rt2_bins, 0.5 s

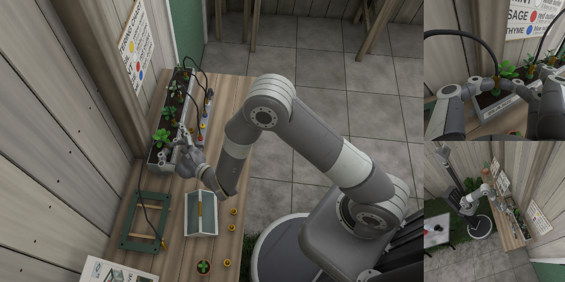R 692 198 136, 97 5 -22, 5 -100 -1, 6, tips 0 -12 157, 30 95 176, 0 18 160, -30 95 176. Base. Camera 164 471 1150, 36 -35 -87, -73 -68 -3

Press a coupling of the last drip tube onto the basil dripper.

0 128 128 110 128 128 128 255 128 132 125 128 128 128 128 121 124 128 128 128 128 128 128
